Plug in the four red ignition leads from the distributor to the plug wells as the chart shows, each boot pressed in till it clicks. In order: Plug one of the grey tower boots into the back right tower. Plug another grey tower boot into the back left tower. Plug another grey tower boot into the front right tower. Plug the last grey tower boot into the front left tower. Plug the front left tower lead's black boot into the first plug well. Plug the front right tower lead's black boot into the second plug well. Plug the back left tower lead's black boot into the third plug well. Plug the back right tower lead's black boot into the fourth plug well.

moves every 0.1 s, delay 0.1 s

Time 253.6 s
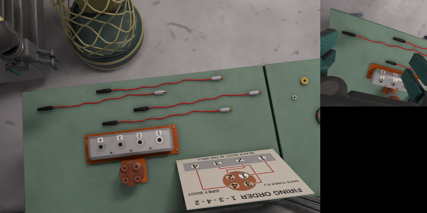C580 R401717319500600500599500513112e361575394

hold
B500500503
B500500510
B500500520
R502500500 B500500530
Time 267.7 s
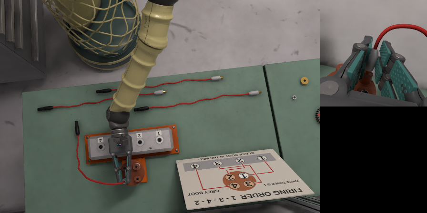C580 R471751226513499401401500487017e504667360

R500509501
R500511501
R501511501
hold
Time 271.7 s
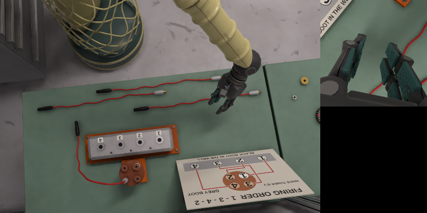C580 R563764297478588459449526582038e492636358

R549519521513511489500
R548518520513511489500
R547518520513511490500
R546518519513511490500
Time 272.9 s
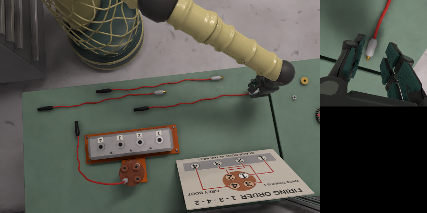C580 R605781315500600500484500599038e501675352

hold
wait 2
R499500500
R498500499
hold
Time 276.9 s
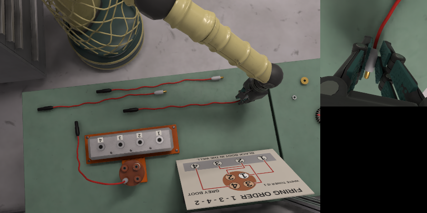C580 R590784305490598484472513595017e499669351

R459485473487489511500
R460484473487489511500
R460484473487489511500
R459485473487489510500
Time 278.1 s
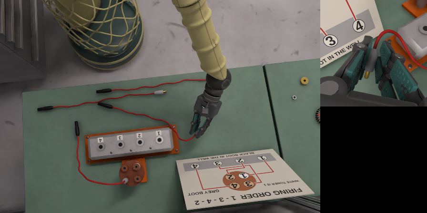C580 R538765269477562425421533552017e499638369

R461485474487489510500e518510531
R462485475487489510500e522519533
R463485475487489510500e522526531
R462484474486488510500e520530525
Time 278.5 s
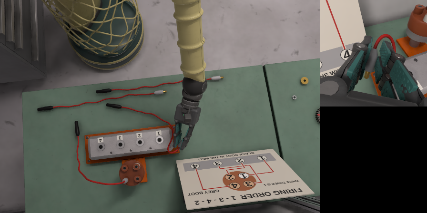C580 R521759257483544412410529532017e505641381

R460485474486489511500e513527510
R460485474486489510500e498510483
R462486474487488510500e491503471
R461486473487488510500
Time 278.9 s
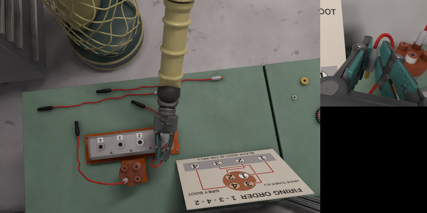C580 R503752245493523403402518511017e509649384

R462487475487488509500
R465487475488489509500
R470491476490491508500e498524478
R476495479492493506500e500527483
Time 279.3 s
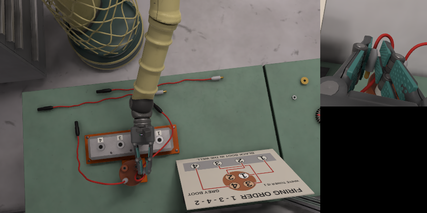C580 R488746234507506400400505493017e506654371

R486498485494496503500e500520488
R494500491497498501500
hold
R500500500
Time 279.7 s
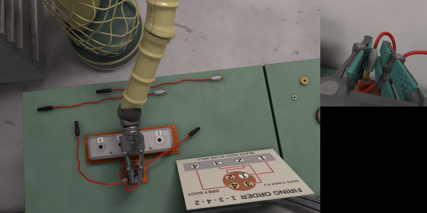C580 R482746228513500401401500487017e506662365

hold
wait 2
R501499500
R501497502500499500500
R501494504500497500500
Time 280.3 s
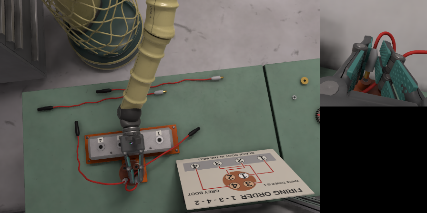C580 R483746227513500401401500487017e506662365

R500490508500493501500
R498485513500488500500
R497485519500484500500
R496486525500482500500e499495501
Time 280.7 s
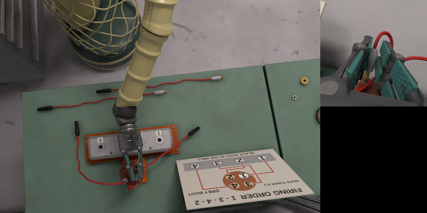C580 R483742231523500403403500477017e505658365

R495491523500483500500e515527516
R496495518499487500500e528561531
R498498513499492500500e528576536
R499498512499493500500e522576535
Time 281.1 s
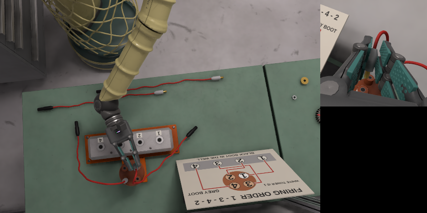C580 R480738240545501411411500455017e510667372

R499497512499493499500
R498497514499493499500e506555519
R498497518499489499500e505573523
R500498523499486500500e499563513
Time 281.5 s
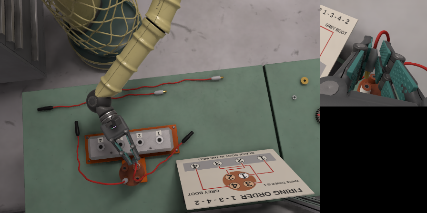C580 R479737245554501416416500446017e516693383

R498497518499489499500e496536502
R497499511499493499500e496520498
R498500505e498510499
R499500502e499499497
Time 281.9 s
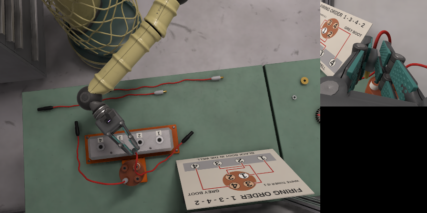C580 R479736252567500426426500433017e515711386

Re500497498
R499499500
hold
hold
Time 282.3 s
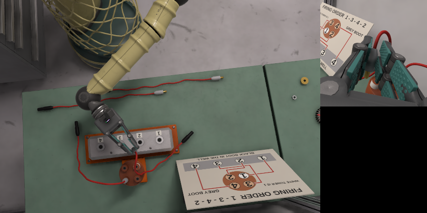C580 R478736253567500426426500433017e515711386

R501499500
hold
hold
R500500499
R500501497499501500500
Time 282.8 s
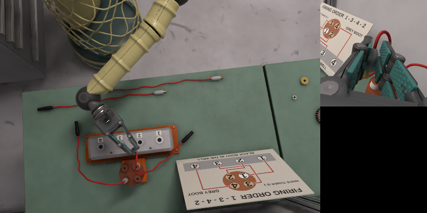C580 R479736252567500426426500433017e515711386

R500504495499503499500
R501508490497507498500
R501510485496510498500
R501512481495511498500
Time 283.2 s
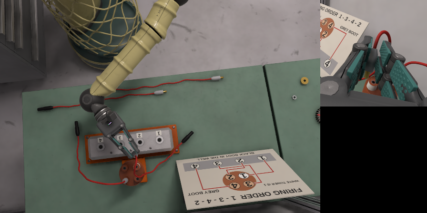C580 R479739249562496422422499438017e515711386

R501513479495512498500
R502512479495512497500
R503510480495512497500
R503508480496511498500
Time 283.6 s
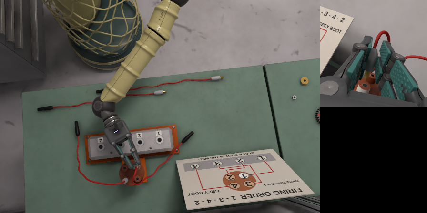C580 R480744239548488413412499452017e515713386

R505505480496510498500e498509500
R505503482496510498500e498508500
R504503484497509498500
R501502488497506498500
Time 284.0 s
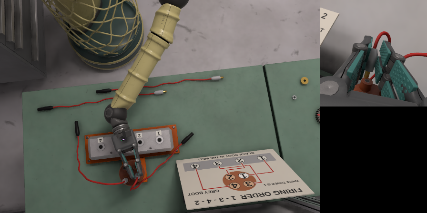C580 R482746231534482408406499466017e514716385

R500501493498504499500
R501500497
hold
hold
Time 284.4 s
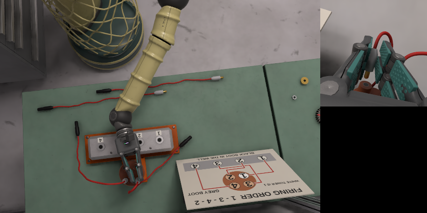C580 R482747228529479407405500470017e514717384

R499499500
hold
hold
hold
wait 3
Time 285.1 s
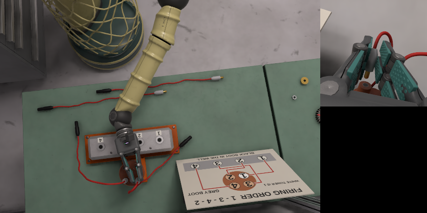C580 R482747228529479407405500470017e514717384

hold
hold
hold
hold
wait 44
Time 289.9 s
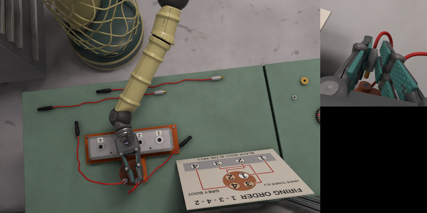C580 R482747228529479407405500470017e514717384

R499502500
R497505500
R498505500
R500505500
R500504501
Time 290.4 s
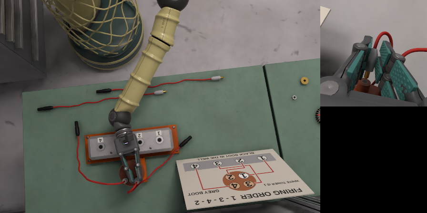C580 R481748228529479407405500470017e513718383

R500503501
R500504500
R500506500
hold
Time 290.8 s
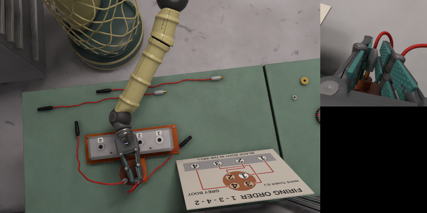C580 R481750228529479407405500470017e513719383

R500503501
hold
hold
R500500502499500500500
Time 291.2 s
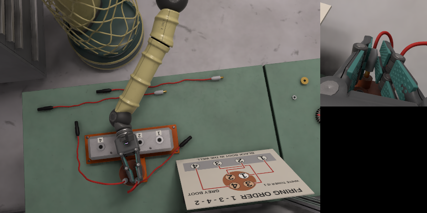C580 R481751228529479407405500470017e513720383

R499497503497500499500
R500498503
R501500502
R501502501
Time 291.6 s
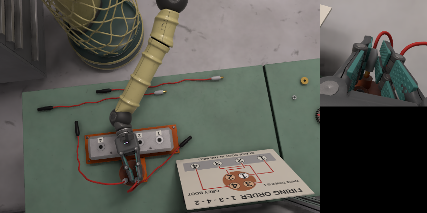C580 R481751229529476407405500470017e512721384

R500503500
R500503500
hold
hold
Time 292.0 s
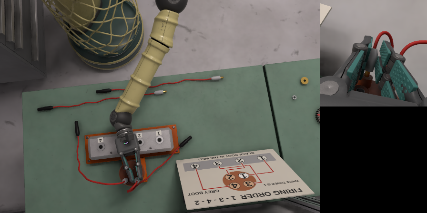C580 R481751228529476407404500470017e512722383

hold
R501501501504500501500
R501501501508500502500
R501501502510500503500
R500502504511500503500
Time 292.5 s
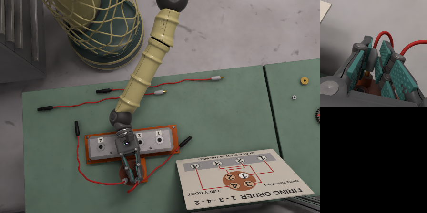C580 R481751228529481406404500470017e513719383

R500502504512500503500
R499502504512500504500
R499501504509500503500
R499501504504500501500
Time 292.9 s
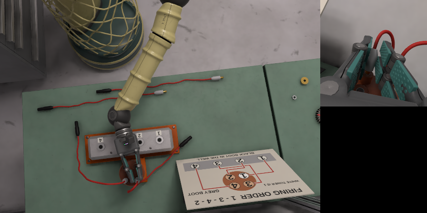C580 R482751228530496405405499470018e515709383

hold
R498501504
hold
R499501504498500499500
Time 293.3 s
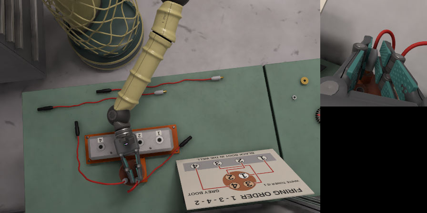C580 R482751228530498405405500470017e515708383

R500501504494500498500
R500504503
R500506502
R500509501500500500500
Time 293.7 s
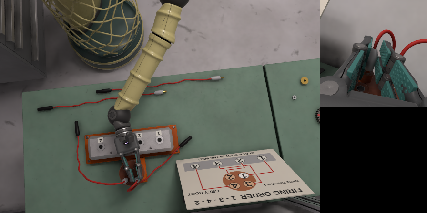C580 R481752228530492405405500470017e514713383

R501512501e499509502
Re499507501
hold
R501502500
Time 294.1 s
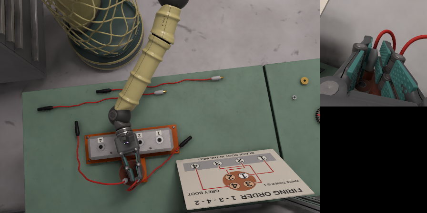C580 R481754229529490405404500471017e514716384

R502498500
R502497501
hold
hold
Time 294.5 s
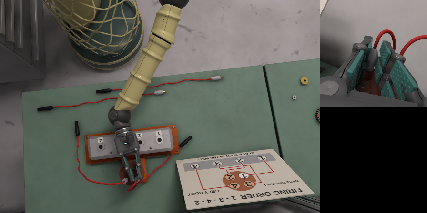C580 R481754228529492405404500471017e514714384

R501498501501499500514
hold
R501498501
hold
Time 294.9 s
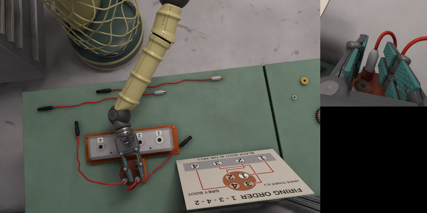C580 R482753229530493405405500470031e514713384

R499499501
R498498505
R499496510501501499500
R500495516503503498500
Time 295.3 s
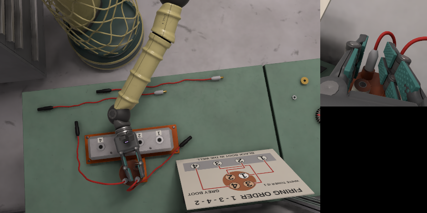C580 R481753230530493405405500470031e514713384

R501494520505505496500
R502494522508508494500e509453515
R503495523511510493507
R504496522513511492500
